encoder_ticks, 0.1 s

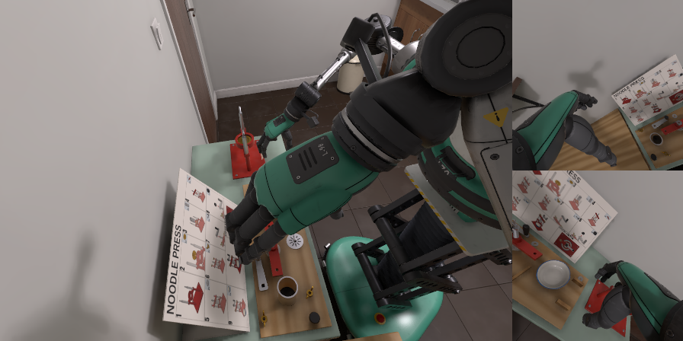R joints 49 94 -57 129 57 -48 47, 430 -323 198, 2 1 -100, 100 4 2, 72, tips 15 4 124, 24 90 125, 6 91 125, -10 40 66, -21 39 60. L joints 107 33 -51 88 67 -112 43, 511 155 562, 0 0 -100, -100 0 0, 96, tips 15 12 123, 21 -106 124, 4 -106 125, -13 -107 122, -28 -104 102. Torso joints 289. Base. Camera 553 306 837, -4 -66 -75, -98 17 -9
2606,3118,1400,3520,2698,1498,2586,72,15,4,124,24,90,125,6,91,125,-10,40,66,-21,39,60,3262,2426,1462,3053,2808,773,2541,96,15,12,123,21,-106,124,4,-106,125,-13,-107,122,-28,-104,102,289,0,0,2048

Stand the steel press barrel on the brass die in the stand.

2609,3015,1416,3557,2623,1386,2651,72,15,4,124,24,90,125,6,91,125,-10,40,66,-21,39,60,3261,2426,1462,3052,2808,774,2540,96,15,12,123,21,-106,124,4,-106,125,-13,-107,122,-28,-104,102,289,0,0,2048
